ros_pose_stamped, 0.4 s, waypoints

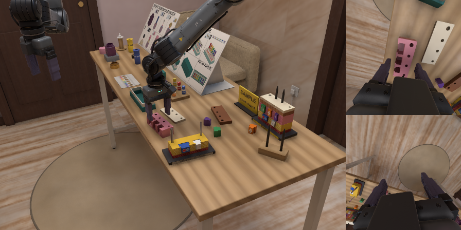R 390 43 1110, 0 0 -100, 0 -100 0, 94. L 131 300 889, 0 0 -100, -89 45 0, 67. Base. Camera 937 906 1481, -71 -48 -51, -53 84 -5
right_pose: {position: {x: 0.3897, y: 0.0425, z: 1.1096}, orientation: {x: -1.000, y: 0.000, z: 0.000, w: 0.000}}
right_gripper: {position: 0.0940}
left_pose: {position: {x: 0.1314, y: 0.2996, z: 0.8889}, orientation: {x: -0.523, y: 0.853, z: 0.000, w: 0.002}}
left_gripper: {position: 0.0665}
base: {forward: 0.0000, left: 0.0000, turn_left: 0.000}

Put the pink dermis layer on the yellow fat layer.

right_pose: {position: {x: 0.3896, y: 0.0423, z: 1.1096}, orientation: {x: -1.000, y: 0.000, z: 0.000, w: 0.000}}
left_pose: {position: {x: 0.1316, y: 0.3002, z: 0.8437}, orientation: {x: -0.523, y: 0.852, z: 0.000, w: 0.002}}
base: {forward: 0.0002, left: -0.0001, turn_left: 0.000}
